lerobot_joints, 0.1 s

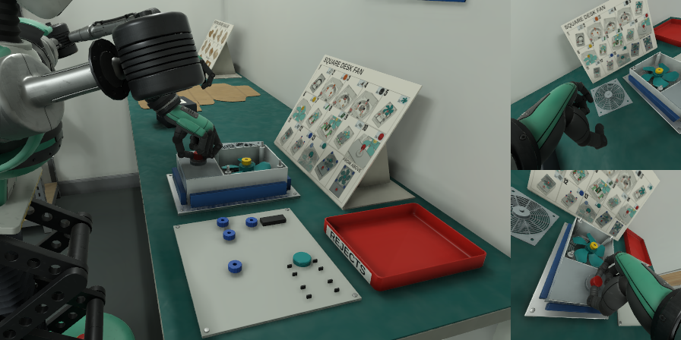R joints 123 28 -106 129 67 -90 118, 428 -28 74, -1 1 -100, 96 -28 -1, 8, tips 18 31 107, 18 62 108, 6 44 63, -10 42 56, -22 42 51. L joints 117 89 -88 129 91 -63 42, 466 244 169, -4 -30 -95, -100 10 1, 30, tips 16 -16 107, 16 -78 108, 6 -43 74, -10 -40 66, -22 -39 59. Torso joints 164. Base. Camera 288 -856 433, 29 86 -42, 95 -31 2
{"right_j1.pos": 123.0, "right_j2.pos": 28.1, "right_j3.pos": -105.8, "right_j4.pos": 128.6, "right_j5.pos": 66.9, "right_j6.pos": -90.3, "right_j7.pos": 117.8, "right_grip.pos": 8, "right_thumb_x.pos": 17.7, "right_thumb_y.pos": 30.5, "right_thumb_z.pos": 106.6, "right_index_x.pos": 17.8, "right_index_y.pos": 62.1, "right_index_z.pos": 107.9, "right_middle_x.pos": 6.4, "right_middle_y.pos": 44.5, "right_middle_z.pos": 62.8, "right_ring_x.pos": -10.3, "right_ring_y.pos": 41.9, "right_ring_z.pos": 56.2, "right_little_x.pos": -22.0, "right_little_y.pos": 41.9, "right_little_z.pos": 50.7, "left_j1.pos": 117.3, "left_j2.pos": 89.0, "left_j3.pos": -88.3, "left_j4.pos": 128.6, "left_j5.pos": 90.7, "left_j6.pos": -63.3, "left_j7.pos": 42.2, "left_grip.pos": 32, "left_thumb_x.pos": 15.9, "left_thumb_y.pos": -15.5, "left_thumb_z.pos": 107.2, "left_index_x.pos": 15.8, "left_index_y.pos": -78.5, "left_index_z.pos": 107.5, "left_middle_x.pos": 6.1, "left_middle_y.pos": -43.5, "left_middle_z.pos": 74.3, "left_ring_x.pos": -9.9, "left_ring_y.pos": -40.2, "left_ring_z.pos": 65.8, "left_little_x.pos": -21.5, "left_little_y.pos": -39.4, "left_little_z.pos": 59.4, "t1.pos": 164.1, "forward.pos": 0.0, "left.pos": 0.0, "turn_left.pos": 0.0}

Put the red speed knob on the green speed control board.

{"right_j1.pos": 122.9, "right_j2.pos": 27.5, "right_j3.pos": -105.8, "right_j4.pos": 128.3, "right_j5.pos": 67.2, "right_j6.pos": -90.9, "right_j7.pos": 118.2, "right_grip.pos": 5, "right_thumb_x.pos": 17.7, "right_thumb_y.pos": 31.5, "right_thumb_z.pos": 105.6, "right_index_x.pos": 17.8, "right_index_y.pos": 60.1, "right_index_z.pos": 106.9, "right_middle_x.pos": 6.4, "right_middle_y.pos": 44.5, "right_middle_z.pos": 62.7, "right_ring_x.pos": -10.3, "right_ring_y.pos": 42.9, "right_ring_z.pos": 56.2, "right_little_x.pos": -21.5, "right_little_y.pos": 41.5, "right_little_z.pos": 50.9, "left_j1.pos": 117.3, "left_j2.pos": 89.0, "left_j3.pos": -88.3, "left_j4.pos": 128.6, "left_j5.pos": 90.7, "left_j6.pos": -63.3, "left_j7.pos": 42.2, "left_grip.pos": 32, "left_thumb_x.pos": 15.8, "left_thumb_y.pos": -15.5, "left_thumb_z.pos": 107.1, "left_index_x.pos": 15.6, "left_index_y.pos": -78.9, "left_index_z.pos": 108.2, "left_middle_x.pos": 6.1, "left_middle_y.pos": -43.4, "left_middle_z.pos": 74.3, "left_ring_x.pos": -9.9, "left_ring_y.pos": -40.2, "left_ring_z.pos": 65.2, "left_little_x.pos": -20.9, "left_little_y.pos": -39.5, "left_little_z.pos": 58.9, "t1.pos": 164.0, "forward.pos": 0.0, "left.pos": 0.1, "turn_left.pos": 0.0}
